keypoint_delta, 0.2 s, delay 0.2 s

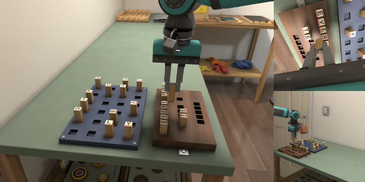R 96 262 498, 0 100 0, -99 0 12, 17. Camera 371, 0 49 87, 100 -1 0

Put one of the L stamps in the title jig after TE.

R535506508485499502519500498
